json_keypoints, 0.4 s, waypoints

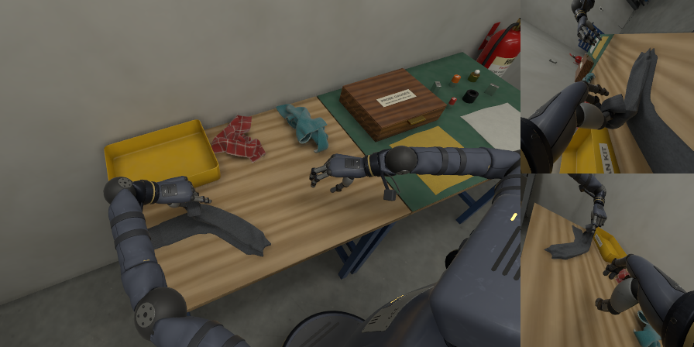R 461 -157 143, 27 26 -93, 66 65 38, 50, tips 15 15 125, 24 79 126, 6 80 125, -10 40 66, -21 39 60. L 654 191 109, 18 -29 -94, 38 90 -20, 8, tips 22 -47 121, 23 -99 126, 5 -41 123, -10 -43 57, -22 -42 52. Base. Camera 159 264 875, 49 -32 -81, -56 -83 -1
{"right": {"points": [428.6, -188.8, 254.4, 437.7, -179.9, 130.0, 483.5, -134.4, 156.2], "thumb": [14.8, 14.6, 124.6], "index": [23.7, 79.1, 125.6], "middle": [6.3, 79.5, 125.3], "ring": [-9.7, 40.2, 66.4], "little": [-20.9, 39.1, 59.6]}, "left": {"points": [632.7, 225.8, 222.2, 659.3, 204.0, 106.4, 648.5, 178.8, 112.0], "thumb": [22.3, -47.1, 121.2], "index": [23.4, -98.7, 126.2], "middle": [5.5, -41.4, 122.8], "ring": [-10.3, -42.9, 56.9], "little": [-22.3, -41.8, 51.7]}, "base": [0.0, 0.0, 0.000]}

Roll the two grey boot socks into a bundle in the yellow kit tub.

{"right": {"points": [428.6, -189.2, 254.4, 437.6, -180.3, 130.0, 483.5, -134.7, 156.2], "thumb": [14.9, 14.5, 124.6], "index": [23.4, 79.2, 125.6], "middle": [6.3, 79.1, 125.3], "ring": [-9.8, 41.0, 65.9], "little": [-21.3, 38.4, 59.5]}, "left": {"points": [638.0, 253.8, 190.5, 667.4, 237.8, 74.2, 657.6, 209.1, 79.8], "thumb": [15.7, -45.0, 121.8], "middle": [6.2, -43.2, 123.7], "ring": [-10.4, -42.9, 56.8], "little": [-21.1, -41.9, 51.0]}}
